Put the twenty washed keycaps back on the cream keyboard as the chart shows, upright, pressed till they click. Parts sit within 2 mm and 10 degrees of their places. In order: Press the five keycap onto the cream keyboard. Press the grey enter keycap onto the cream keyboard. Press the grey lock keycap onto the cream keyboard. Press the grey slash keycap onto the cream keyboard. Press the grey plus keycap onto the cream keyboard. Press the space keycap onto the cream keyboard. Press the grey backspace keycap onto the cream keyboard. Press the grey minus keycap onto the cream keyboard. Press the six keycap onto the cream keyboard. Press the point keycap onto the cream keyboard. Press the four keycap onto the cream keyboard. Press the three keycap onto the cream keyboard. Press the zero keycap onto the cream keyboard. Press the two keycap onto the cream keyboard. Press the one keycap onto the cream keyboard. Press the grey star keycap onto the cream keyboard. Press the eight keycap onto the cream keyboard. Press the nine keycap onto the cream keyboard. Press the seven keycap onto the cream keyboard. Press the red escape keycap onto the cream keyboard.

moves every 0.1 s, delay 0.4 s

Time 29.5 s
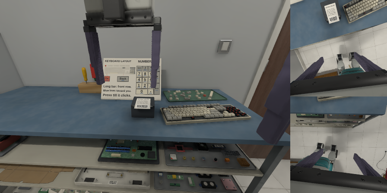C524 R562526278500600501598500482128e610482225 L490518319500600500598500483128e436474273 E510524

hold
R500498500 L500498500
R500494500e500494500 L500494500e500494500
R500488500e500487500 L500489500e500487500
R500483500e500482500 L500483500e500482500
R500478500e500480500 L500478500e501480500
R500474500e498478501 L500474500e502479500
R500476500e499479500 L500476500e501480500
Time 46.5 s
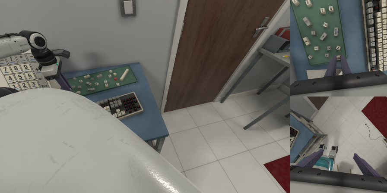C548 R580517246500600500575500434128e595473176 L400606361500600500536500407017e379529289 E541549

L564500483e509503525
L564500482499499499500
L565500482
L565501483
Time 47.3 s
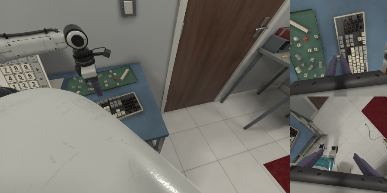C548 R580517246500600500575500434128e595473176 L452601347499600500538501407017e388531309 E541549

L532509491
L519509495
L509506498
hold
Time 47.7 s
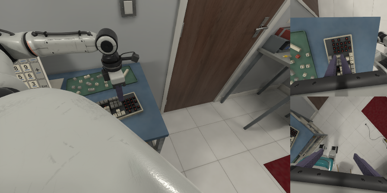C548 R580517246500600500575500434128e595473176 L477602340499600500539500408017e403532327 E541549

hold
hold
L499501502501499500500
L499503504501498500500
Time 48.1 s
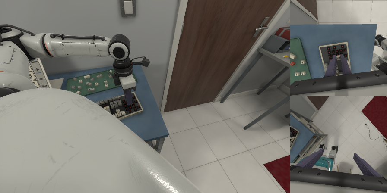C548 R580517246500600500575500434128e595473176 L482605339500600500539500408017e407533330 E541549

L499508503
L500512502
L500512500
L500509499
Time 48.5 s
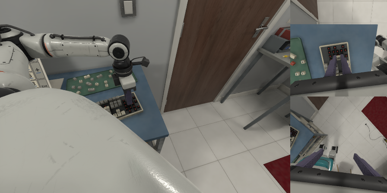C548 R580517246500600500575500434128e595473176 L482606340500600500541500409017e407533330 E541549

L500506500
L500503500500500500510
L500501500500500500505
hold
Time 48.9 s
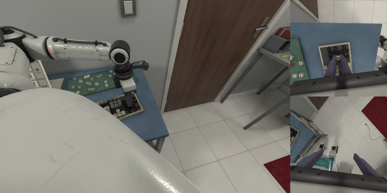C548 R580517246500600500575500434128e595473176 L482610340500600500541500409017e407534330 E541549

hold
hold
hold
L499499500
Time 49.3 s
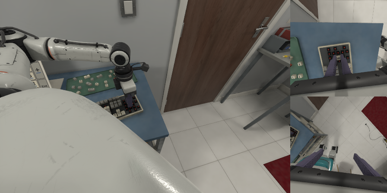C548 R580517246500600500575500434128e595473176 L482611340500600501541501409017e408534331 E541549

L499495500
L500491501
L500493500
L500498500
hold
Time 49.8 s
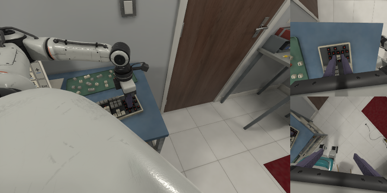C548 R580517246500600500575500434128e595473176 L481610340500600501541501409022e407534330 E541549

L500500500500500500484
L500500500
hold
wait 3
L500501500
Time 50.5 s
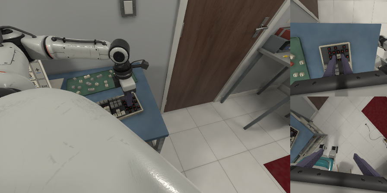C548 R580517246500600500575500434128e595473176 L481608340500600501541501409022e407534330 E541549

L500505500
L500509500
L500507500
L500507500
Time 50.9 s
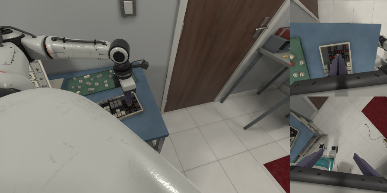C548 R580517246500600500575500434128e595473176 L481609340500600501541501409003e407534330 E541549

hold
hold
L500494500
L498482502499499500522
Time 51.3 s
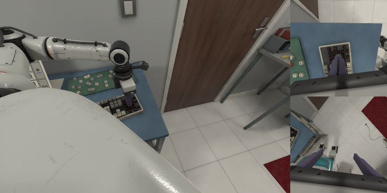C548 R580517246500600501575500434128e595474176 L481610340500600501541501409003e407534331 E541549

L491478510500498499500
L483483519500497499500
L473491530500495500500
L466496538500494501500
L462498542500493500500
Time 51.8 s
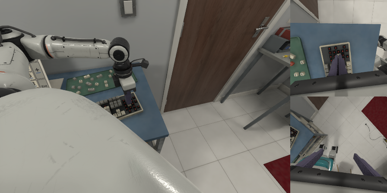C549 R580517246500600500575500434128e595473176 L481605341500600500542500409003e405533329 E541549

L460499545501493500500
L459500546501493501500
L459501546500493501500
L459500546501492500500
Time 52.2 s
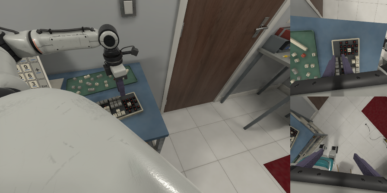C549 R580517246500600500575500434128e595473176 L468601355500600500549500413025e399532323 E541549

L459500546501492500500
L459503546501493501500
L461506545501493501500
L466511539501494501500
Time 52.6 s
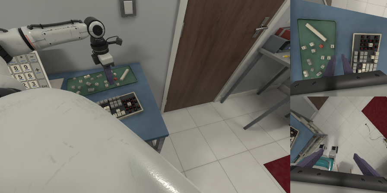C548 R580517246500600500575500434128e595473176 L450601375501600499558499419025e397531321 E541549

L473516530501495501500
Re500501500 L484518520501496501500e511501509
L492516511501497501500
L498508505
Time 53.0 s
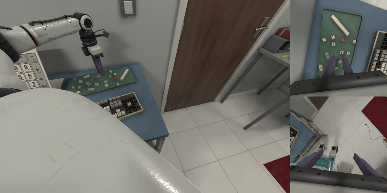C549 R580517246500600501575500434128e595473176 L432603394501600499567499426025e402533326 E541549

L499504501501500501500
hold
L500500500
hold
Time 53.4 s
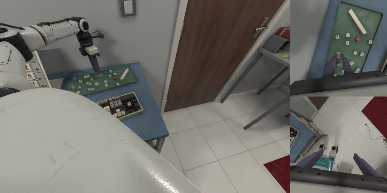C548 R580517246500600501575500434128e595473176 L425609401501600499571499429025e406533330 E541549

L501504499
L502509499
L501511499
L501510500
